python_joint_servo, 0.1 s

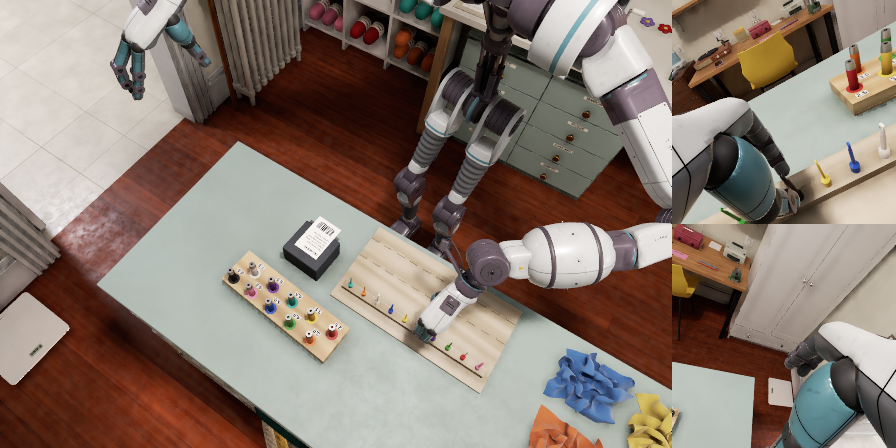R joints 95 46 -49 97 57 -104 47, 750 -292 586, 0 0 -100, 98 -20 -1, 119, tips 21 -13 152, 30 130 154, 6 130 155. L joints 35 65 -47 116 26 -55 68, 607 333 76, 9 -11 -99, -98 -16 -7, 8, tips 22 -38 154, 24 -78 155, 9 -55 93. Torso joints 549. Base. Camera 1027 415 1242, -35 -33 -87, -70 72 1
right.servo_j([1.661, 0.800, -0.862, 1.690, 0.997, -1.814, 0.812])
right.gripper.move(0.119)
right.move_thumb(0.021, -0.013, 0.152)
right.move_index(0.030, 0.130, 0.154)
right.move_middle(0.006, 0.130, 0.155)
left.servo_j([0.603, 1.133, -0.822, 2.026, 0.447, -0.962, 1.184])
left.gripper.move(0.008)
left.move_thumb(0.022, -0.038, 0.154)
left.move_index(0.024, -0.078, 0.155)
left.move_middle(0.009, -0.055, 0.093)
torso.move(0.549)
base.move(0.000, 0.000, 0.000)

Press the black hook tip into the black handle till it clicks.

left.servo_j([0.587, 1.118, -0.826, 2.008, 0.423, -0.947, 1.189])
left.move_thumb(0.022, -0.037, 0.153)
